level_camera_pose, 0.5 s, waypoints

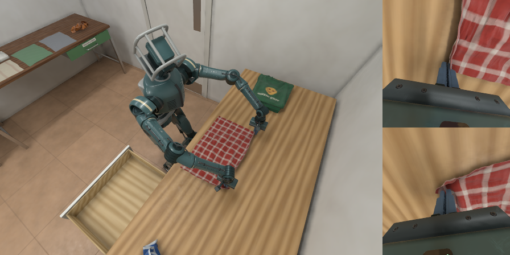R 177 1080 321, 7 100 0, -84 6 55, 3. L 433 1077 696, 3 99 -11, -83 9 55, 2. Base. Camera 1902, -3 82 57, 100 4 0
R544770330507600500416506555003 L608769424503599489417509555002 B500500500

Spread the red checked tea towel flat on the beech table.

R544772330501600500417500555005 L608770424504600491417508555001
